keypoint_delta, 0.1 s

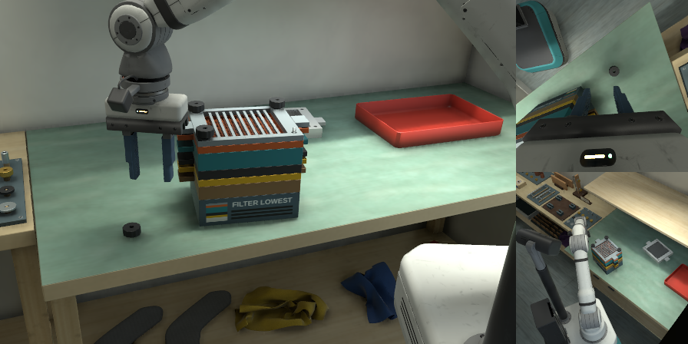R -153 390 777, 0 100 0, -99 0 12, 42. Camera 1302, 1 45 90, 100 -3 0

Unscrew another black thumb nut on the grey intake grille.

R511477503498501490502501510
